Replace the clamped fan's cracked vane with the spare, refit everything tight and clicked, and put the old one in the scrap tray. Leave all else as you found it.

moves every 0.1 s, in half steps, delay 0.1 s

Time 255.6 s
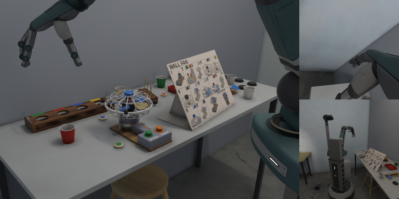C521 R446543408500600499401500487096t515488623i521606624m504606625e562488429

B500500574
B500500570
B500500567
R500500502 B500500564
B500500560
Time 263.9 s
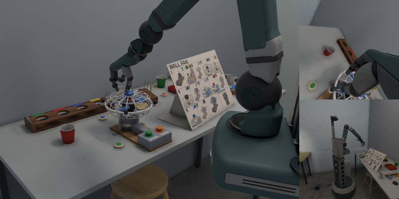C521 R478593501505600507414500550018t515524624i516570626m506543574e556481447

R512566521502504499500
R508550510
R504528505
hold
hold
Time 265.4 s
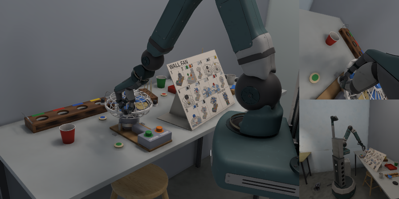C521 R480610505505600508415500553004t515532625i516559627m506543574e545486457

Rt501515495i503482493m500500499
R500502500t503529487i506468485m500500497
Rt505539479i508460475
Ri508461476m500500497
Ri509461476m500500497
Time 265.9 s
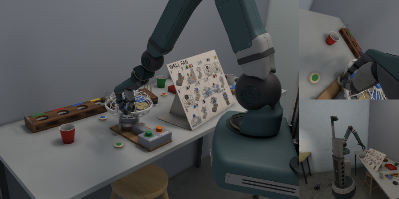C521 R480611505505600508415500553000t514535624i516556626m506543571e544487457

Rm500500497
Rm500500497
hold
Rm500500497
R502498499
hold
Rt507537480m500500497
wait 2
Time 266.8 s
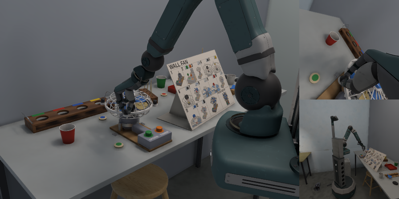C521 R480611505505600508415500553000t514535624i516557626m506544565e544487457

R502496499m500501498
R502494499
R502492499
R502488499
R502490499
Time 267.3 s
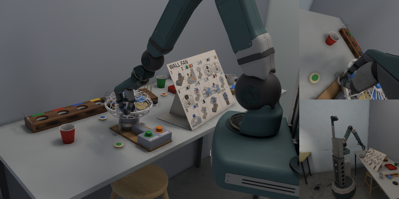C521 R480610505505600508415500553001t515535624i516557626m506545563e545486456

R500496500
R500498500
R500498500
hold
hold
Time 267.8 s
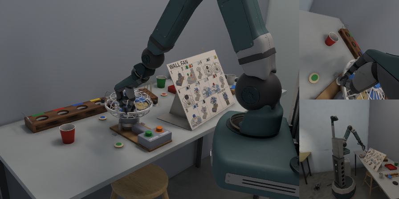C521 R480609505505600508415500553001t516535624i516557626m506545563e546486456

hold
R500490500t505534483i508463479
R499476498t504528487i507469484
R495456498500500500500t503523491i505473488
R488442496500498500500t502520493i505476490
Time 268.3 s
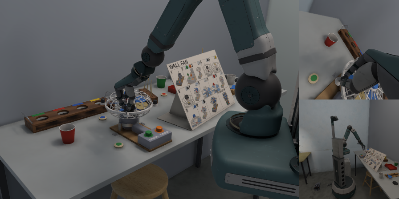C521 R480605505505600508415500553001t516535624i516557626m506545562e549484453

R471452492500494500500t501518494i504478491
R453476488500490500500t501517494i504480492
R436516491500490500500t501516494i503482493
R429548493500490500500t501515495i501483493
R429568500500492500500t504514496
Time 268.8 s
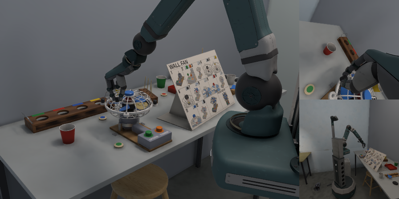C521 R469600503504600508411500546001t514534624i519556626m506545562e543486454

R434576506500494500500i502484494
R439580513501496502500i503485494
R443582518501498502500t502515495i502486495
R449584522
R456584524
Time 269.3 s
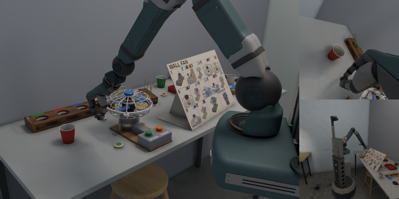C521 R452621506504600508409501542002t516533625i517556626m506545562e522502465

R467578521t502514496
R480568514
R492554507
R497538503
R500520500
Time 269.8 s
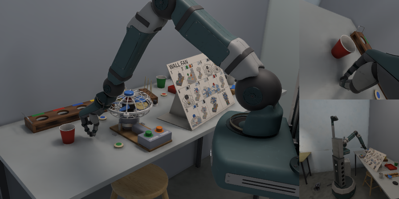C521 R445639510504600508409501542002t517533624i516557626m506545562e513514471

hold
hold
Rt500513496
R500500500
hold
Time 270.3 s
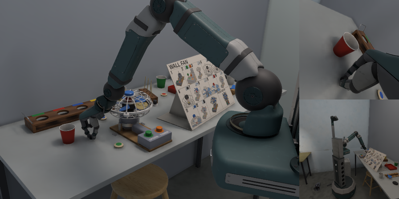C521 R445640510504600508409500542002t517533625i516556626m506545562e513515471

hold
hold
R500500500
hold
hold
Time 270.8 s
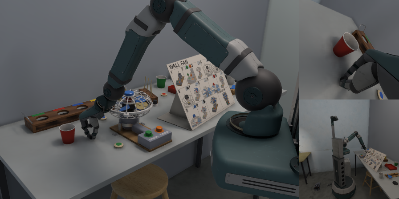C521 R445640510504600508409500542002t517533625i516556626m506545562e513515471

hold
Rt499513496i502486495
Rt500506498i501493498
Rt500499500i500501500
Rt501498500i500502500
Rt501496500i500504500
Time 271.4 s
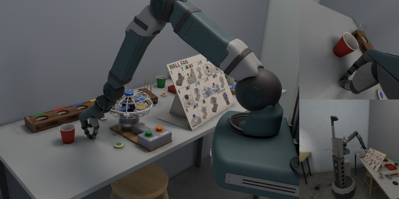C521 R445640510504600508409500542004t516532625i516557626m506545562e513515471

Rt500489500i499514499m500499503
Rt499487500i499516499m500499504
Rt498494500i499511499m500499508
Ri500503500
Rt499502500m500500506
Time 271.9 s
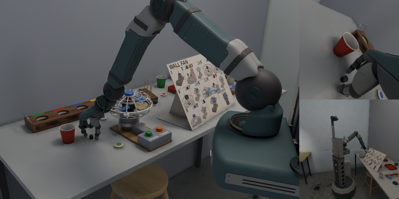C521 R445640510504600508409500542022t515521625i515572625m506543569e513515471

Rm500500502
R500490500t500501500m500500502
R502474499m500500502
R503450501
R502426506498502501500m500500502
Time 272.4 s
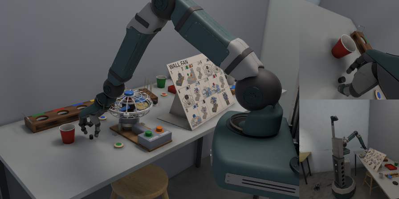C521 R445635510504600508409500542020t515522625i515571626m506543573e515511470

R506408510496508501500
R511400517493514505500
R515404526492522507500
R518414534488528509500
R522430539487530510500
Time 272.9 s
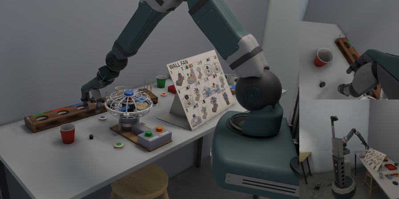C521 R448610516499600501417498556020t515522625i515571626m506543574e528498465

R522444541487532511500
R522458541487532511500
R522466541487530511500
R525472542490530513500
R524480540490530513500
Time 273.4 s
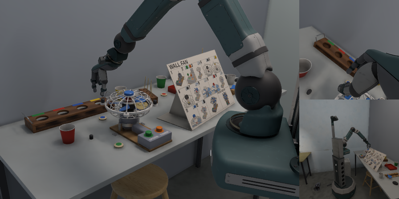C521 R454598526486599491438498578020t515522625i515571626m506543574e535493465

R523494538488530513500
R521512537490528513500
R517530528493520509500
R510544515495510504500
R505536507498504501500
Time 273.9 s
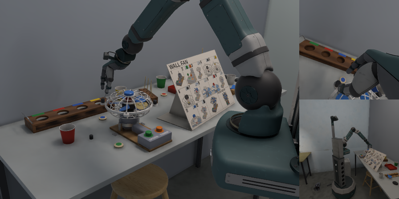C521 R458602533475596487456500590020t515522625i515571626m506543574e535495470

hold
R502502499
hold
hold
hold
hold
